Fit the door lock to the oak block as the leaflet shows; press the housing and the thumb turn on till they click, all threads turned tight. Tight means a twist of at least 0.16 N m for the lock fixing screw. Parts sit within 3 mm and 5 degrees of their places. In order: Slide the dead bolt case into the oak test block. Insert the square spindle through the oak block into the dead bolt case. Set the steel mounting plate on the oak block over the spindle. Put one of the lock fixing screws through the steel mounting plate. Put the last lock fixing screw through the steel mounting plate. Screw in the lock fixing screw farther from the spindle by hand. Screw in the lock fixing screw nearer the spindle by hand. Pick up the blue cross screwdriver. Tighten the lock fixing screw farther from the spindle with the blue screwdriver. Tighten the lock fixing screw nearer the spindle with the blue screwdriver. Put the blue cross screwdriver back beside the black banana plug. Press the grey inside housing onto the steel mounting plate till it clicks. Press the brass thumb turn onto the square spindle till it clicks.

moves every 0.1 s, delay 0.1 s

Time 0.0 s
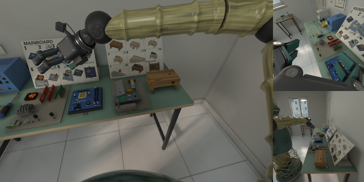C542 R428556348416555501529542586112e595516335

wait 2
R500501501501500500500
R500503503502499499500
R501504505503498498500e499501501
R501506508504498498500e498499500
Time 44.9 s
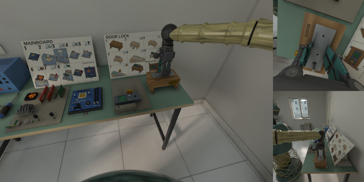C542 R546606414501600499479502598046e624528326

R500502499
R500501500500500500500
hold
hold
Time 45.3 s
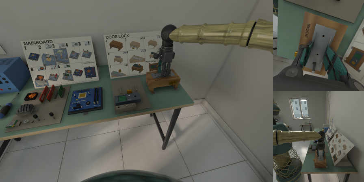C542 R546607414501600498479503598046e624528327

hold
hold
R500498500
hold
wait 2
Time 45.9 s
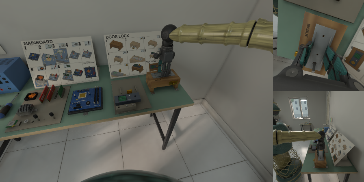C542 R546607414501600498479503598046e624528326

R500500500500500500510
R500500499500500500507
hold
hold
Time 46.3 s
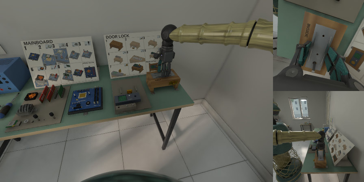C542 R546607414501600498479503598056e624528326

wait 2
R499499500
R499497500
R499493500500501500500
R498489498500503500500
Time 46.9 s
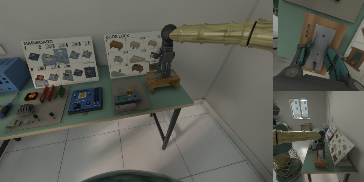C542 R546607413501600498479503598053e624528326

R494486493500508500500
R489485487500514500500
R481489477500522500500
R473494467500528500466
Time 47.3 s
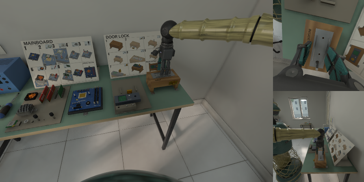C542 R544601411500600498491502600053e624524325

R468500460500530499500
R465504458500530499500
R464507457500529500500
R465508457500528500500
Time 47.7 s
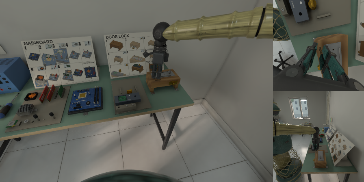C542 R531601395500600499533501594019e620515322

R466509457500528500500
R465511458500528500500
R466513458500528500500
R467514459500529500500
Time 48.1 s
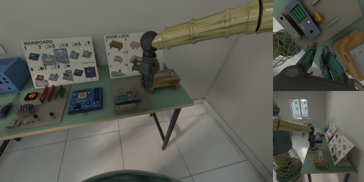C542 R516605377500600500569500572019e612505320

R470514463500529500500
R473515468499527500500
R480513477499522500500
R488510485500517500500
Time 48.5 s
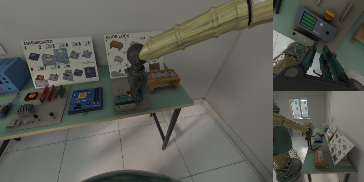C542 R503611361500600500592500538019e599496320

R494505492500510500500
R498502497500504500500
hold
R500500500
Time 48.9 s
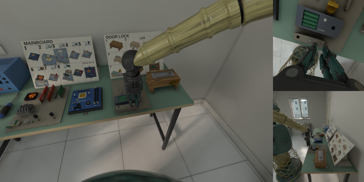C542 R499614357500600500598500522019e593493319

hold
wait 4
R499502500
R499505500
R500510500
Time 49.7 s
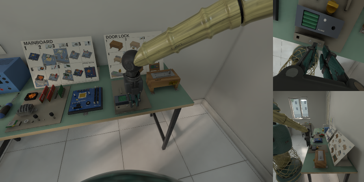C542 R499614357500600500598500522019e593493320

R500514500
R500514500
R500512500500500501500
R500507500
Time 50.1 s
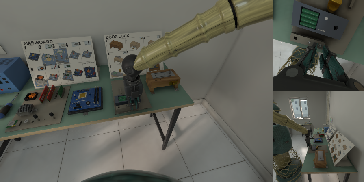C542 R499620357500600500598500522019e592495322

R500503500
hold
hold
R499501500500500500481
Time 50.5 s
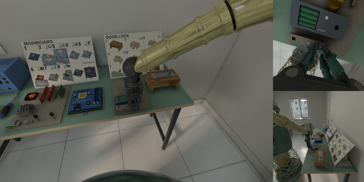C542 R499621357500600500598500522019e592496322

hold
hold
hold
R500501500
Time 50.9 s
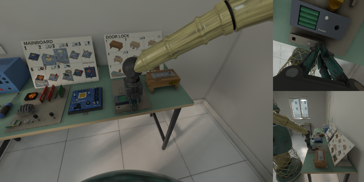C542 R499621357500600500598500522008e592496322

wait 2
R500500500
R500499500
R500493500
R500486500
R501479501
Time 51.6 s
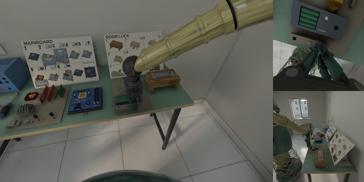C542 R499619357500600500598500522008e592495322

R504474504
R511472512
R518473519
R527475528
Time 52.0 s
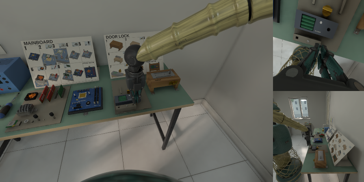C542 R503608360499600500598500522008e597492318

R533479534
R536483538
R537487540
R538489541
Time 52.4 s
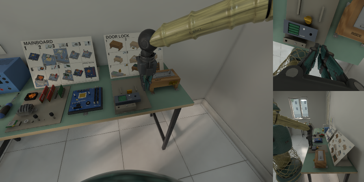C542 R517600375499600500598501522008e608495314

R539491541500501499500
R540493542
R539496542
R538501541
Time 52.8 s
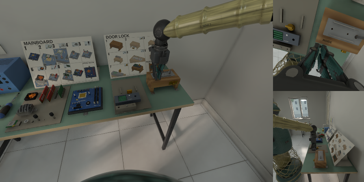C542 R534596393499600499598501521008e616501314

R536505539
R529508531
R521508522
R511506512
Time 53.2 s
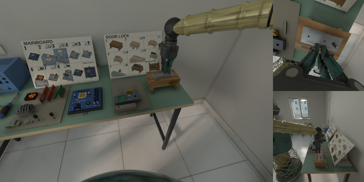C542 R548598407500600499598501521008e620507317

R503504505
R500501501501500500500
hold
hold
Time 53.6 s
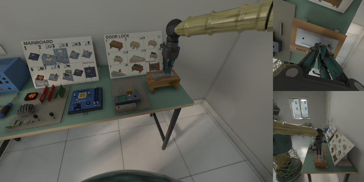C542 R551600410500600500598500521008e620509318

hold
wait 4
R499501500
R499503501
R499505501e496498501
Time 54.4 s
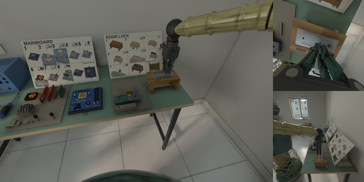C542 R550600410500600500598500521008e621509318

R500506501e497498501
R499506500e499501502
R500506500e500503502
R500506500e500502501
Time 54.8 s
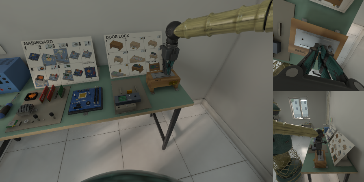C542 R550602410500600500598500521008e620509319

Re500501501
R499502499
hold
hold
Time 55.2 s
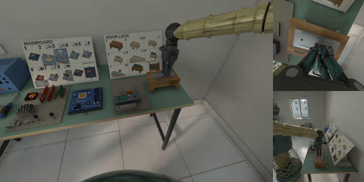C542 R550604410500600500598500521008e620510319

R500499500
hold
hold
hold
